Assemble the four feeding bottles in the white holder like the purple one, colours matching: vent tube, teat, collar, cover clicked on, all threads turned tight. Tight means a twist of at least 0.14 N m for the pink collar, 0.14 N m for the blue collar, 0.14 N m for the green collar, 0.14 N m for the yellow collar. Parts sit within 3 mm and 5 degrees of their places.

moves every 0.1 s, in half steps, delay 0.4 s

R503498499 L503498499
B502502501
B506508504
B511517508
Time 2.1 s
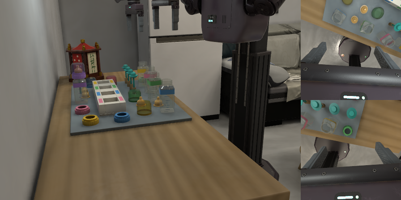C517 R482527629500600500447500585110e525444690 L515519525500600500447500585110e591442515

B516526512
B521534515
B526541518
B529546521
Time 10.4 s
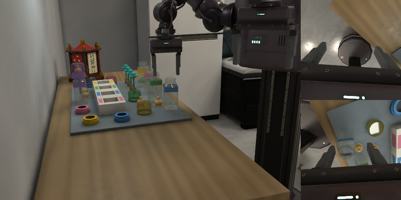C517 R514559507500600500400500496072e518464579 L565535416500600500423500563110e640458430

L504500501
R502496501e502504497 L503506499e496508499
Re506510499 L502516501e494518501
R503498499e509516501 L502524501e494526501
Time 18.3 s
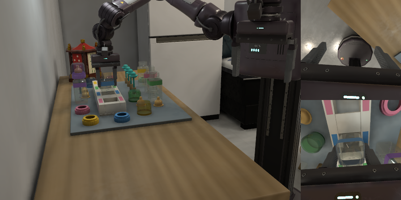C517 R455575538499600500403499475053e513478580 L565542416500600500423500563110e640465430

hold
hold
R503480499
R503450499
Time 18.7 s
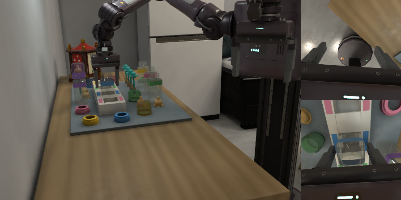C517 R455576538500600500403500475071e513478580 L565542416500600500423500563110e640465430

R503426499
R504418501
R511428502
R522452503
R544474503
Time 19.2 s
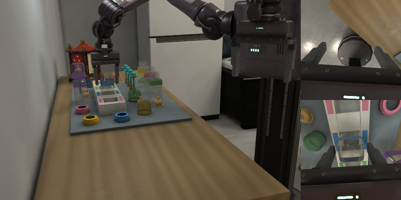C517 R455569538500600500403500475071e516474580 L565542416500600500423500563110e640465430

R569490505501498498500
R589498507500496500500
R600502509500496500500
R604506510
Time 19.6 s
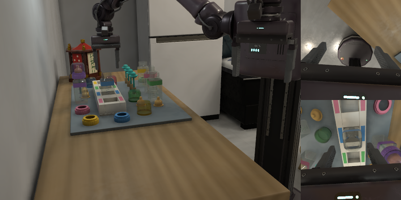C517 R458556538499600500403499475071e522470582 L565542416500600500423500563110e640465430

R605508508501498498500
R601508507501496498500e543508541
R594508507e542506535
R578506506500498500500
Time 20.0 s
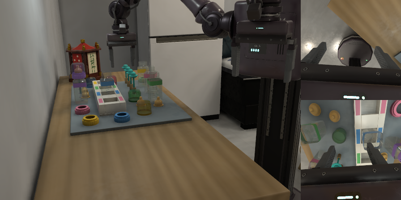C517 R477556540499600500404499473071e531471595 L565542416500600500423500563110e640465430

R553506504
R529504503
R512502501
hold
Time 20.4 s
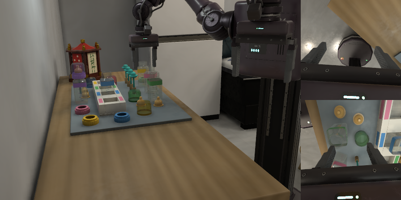C517 R500558541499600500404499471071e540474604 L565542416500600500423500563110e640465430

hold
hold
R503510502
R503526502500502500500
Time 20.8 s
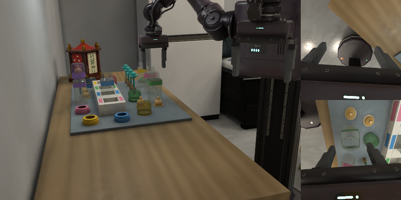C517 R503559541499600500404499471071e542474605 L565542416500600500423500563110e640465430

R504546501
R503560499500502500500
R502558501
R503548502
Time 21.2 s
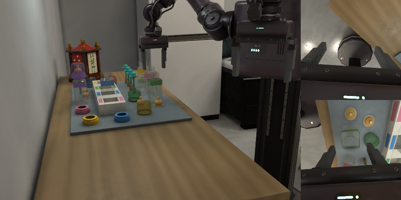C517 R504562542500600500404500471071e541475605 L565542416500600500423500563110e640465430

R504532501
R504520501
hold
hold
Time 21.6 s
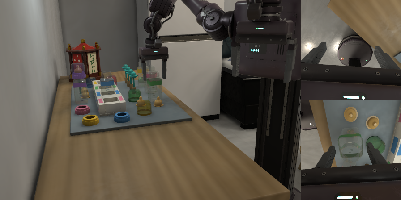C517 R504575542500600500404500472071e535479605 L565542416500600500423500563110e640465430

hold
R502498501500500500478
hold
hold
